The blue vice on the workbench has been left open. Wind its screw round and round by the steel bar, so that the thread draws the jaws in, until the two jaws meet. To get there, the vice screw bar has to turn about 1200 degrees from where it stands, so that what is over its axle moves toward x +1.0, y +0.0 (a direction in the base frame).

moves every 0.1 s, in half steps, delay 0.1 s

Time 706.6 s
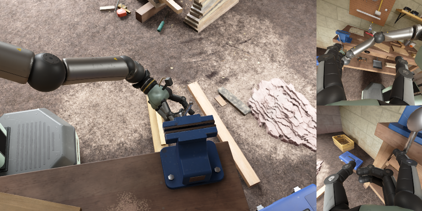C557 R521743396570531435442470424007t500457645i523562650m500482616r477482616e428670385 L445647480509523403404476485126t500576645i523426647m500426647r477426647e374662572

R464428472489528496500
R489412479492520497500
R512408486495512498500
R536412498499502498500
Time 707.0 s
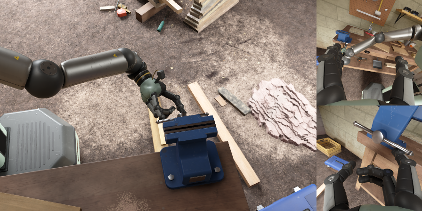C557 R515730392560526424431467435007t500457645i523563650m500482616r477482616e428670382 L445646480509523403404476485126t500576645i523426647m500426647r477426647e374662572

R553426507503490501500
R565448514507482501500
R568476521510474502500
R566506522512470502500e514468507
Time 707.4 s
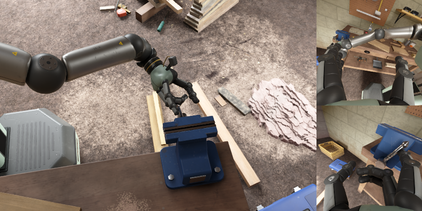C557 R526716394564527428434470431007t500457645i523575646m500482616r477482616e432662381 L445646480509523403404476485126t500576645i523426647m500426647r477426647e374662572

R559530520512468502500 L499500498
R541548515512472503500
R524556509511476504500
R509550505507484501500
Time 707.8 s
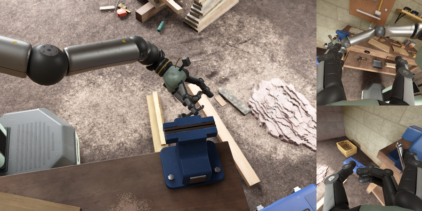C557 R540722399577533446451476416007t500457645i523583642m500482616r477482616e434657383 L444646480509523403404476485126t500576645i523426647m500426647r477426647e374662572

R498538501504490500500 L498498496
R496520500504494500500
hold
hold
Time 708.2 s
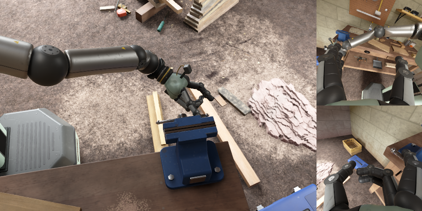C557 R541727399580534451456477413007t500457645i523582643m500482616r477482616e434658383 L445646480509523403404476485126t500576645i523426647m500426647r477426647e374662572

R497510499
R496506502t500501500i500467506m500519518r500519518
R491494515t500498500i500455503m500562531r500562531
R486480534t500494500i500455501
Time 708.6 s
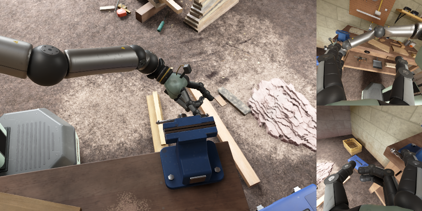C557 R540727399580534451456477413014t500457645i523577644m500489625r477489625e434658383 L444646480509523403404476485126t500576645i523426647m500426647r477426647e374662572

R482482564t500491500i500461499m500552513r500552513
R475494583t500488500i500476498m500529501r500529501
R472492575t500488499i500510501m500519499r500519499 L497498503
R468488568t500487500i500518502m500515500r500515500
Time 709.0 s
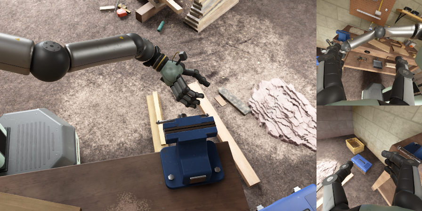C557 R537724413581535452458478412083t500448645i523537644m500549647r477549647e434658386 L445647480509523403404476485126t500576645i523426647m500426647r477426647e374662572

R468488562t500486500i500522502m500513500r500513500 L496498495
R469490555t500487500i500517501m500512500r500512500
R473492544t500487500i500518500m500511500r500511500
R480492535i500514500m500509500r500509500
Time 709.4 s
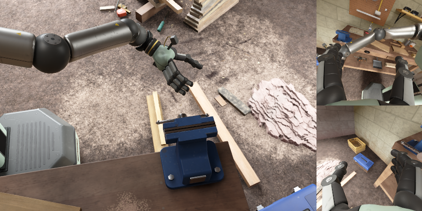C557 R531722426580535452457479412115t500433645i523561647m500566647r477566647e433659394 L445646480509523403404476486126t500576645i523426647m500426647r477426647e374662572

R488494518i500510500m500506500r500506500
Rt500496500i500504500m500503500r500503500 L497498497
hold
hold
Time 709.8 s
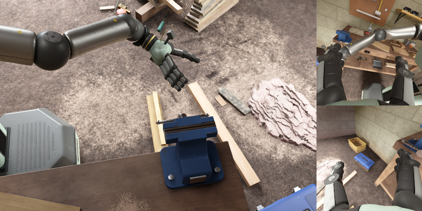C557 R529722430580535452457478412126t500425645i523574647m500574647r477574647e433660396 L445646480509523403404476485126t500576645i523426647m500426647r477426647e374662572

L498498496
hold
R499496498
hold
hold
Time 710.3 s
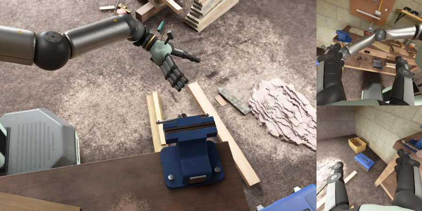C557 R529721430580535452457478412126t500424645i523574647m500574647r477574647e433660396 L445646480509523403404476485126t500576645i523426647m500426647r477426647e374662572

hold
hold
hold
hold
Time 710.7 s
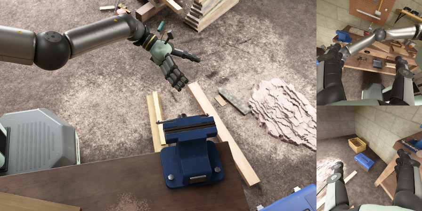C557 R529721430580535452457478412126t500424645i523574647m500574647r477574647e433660396 L445646480509523403404476485126t500576645i523426647m500426647r477426647e374662572

hold
hold
hold
hold
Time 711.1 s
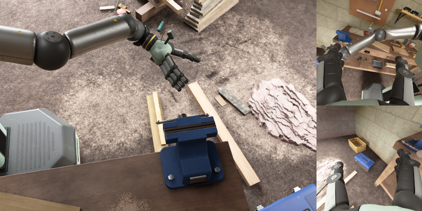C557 R529721430580535452457478412126t500424645i523574647m500574647r477574647e433660396 L445646480509523403404476485126t500576645i523426647m500426647r477426647e374662572

done
